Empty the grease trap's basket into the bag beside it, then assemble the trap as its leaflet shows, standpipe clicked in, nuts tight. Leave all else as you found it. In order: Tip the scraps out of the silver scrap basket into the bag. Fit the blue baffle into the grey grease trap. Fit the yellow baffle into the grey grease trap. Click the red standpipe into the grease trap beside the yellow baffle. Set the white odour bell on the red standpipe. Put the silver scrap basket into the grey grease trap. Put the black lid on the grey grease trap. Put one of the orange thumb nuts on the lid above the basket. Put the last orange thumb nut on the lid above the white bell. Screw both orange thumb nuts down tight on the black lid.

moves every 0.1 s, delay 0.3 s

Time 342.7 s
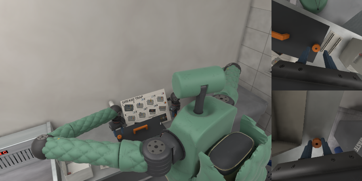C535 R571824606500600500567500575030e672697579 L454776506501600500415501447046e379691408

R503462463499496500500e514490492
R489466461500497500500
R475469460
R467471458
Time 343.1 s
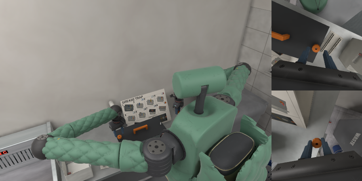C535 R576807594499600499562501579030e686693571 L454776506501600500415500447046e379691408

R466473458
R466474458e464493521
R466473457
R467473458
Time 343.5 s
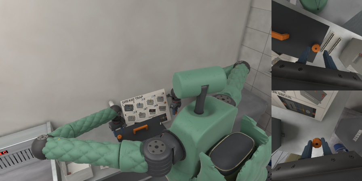C535 R565794577500600500560501580030e684691573 L453777506501600500415501447046e379691408

R466472457
R465473458e450490521
R466475459e445489519
R470481464 Le501499505
